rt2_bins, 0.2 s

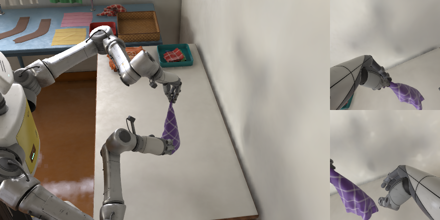R 648 -19 245, 38 65 -66, 86 -50 0, 28, tips 15 29 134, 25 73 136, 6 73 136, -11 73 131. L 698 113 359, 3 2 -100, -97 -25 -3, 0, tips 18 -48 135, 28 -56 136, 6 -56 136, -11 -51 131. Base. Camera 498 -952 1288, 12 73 -68, 99 -14 2

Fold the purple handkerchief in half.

0 130 128 127 128 128 139 186 128 128 128 128 128 128 128 128 128 128 128 128 124 130 130 129 126 107 255 128 128 128 128 128 128 128 128 128 128 128 128 128 128 128
